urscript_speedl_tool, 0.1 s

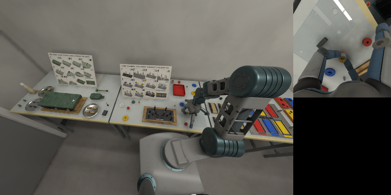R 336 723 357, 0 100 0, -100 0 8, 19, tips 0 -19 157, 118 0 143, 0 19 157, -118 0 143. Base. Camera 755, 0 82 58, 100 0 0

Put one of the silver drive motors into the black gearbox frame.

speedl(in_tool([0.037, 0.146, -0.107, -0.08, 0.00, 0.70]), a=5)
rq_move(249)
set_thumb([0.000, 0.000, 0.000])
set_index([-0.026, 0.000, 0.020])
set_middle([0.000, 0.000, 0.000])
set_ring([0.026, 0.000, 0.020])
set_base([0.000, 0.000, 0.00])
